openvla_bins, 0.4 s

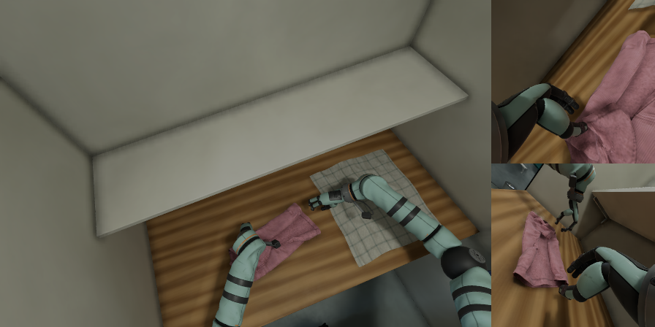R 260 159 948, -21 50 84, -98 -13 -16, 25, tips 13 21 104, 18 58 105, 3 58 105. L 19 265 928, 15 62 77, 31 71 -63, 27, tips 13 -20 104, 18 -59 106, 3 -59 105. Base. Camera 1003, -11 -51 -85

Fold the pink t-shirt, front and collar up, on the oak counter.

128 128 128 128 128 128 78 128 128 128 128 128 128 128 128 128 140 131 105 152 141 165 84 128 128 128 128 128 128 128 128 128 128 128 128
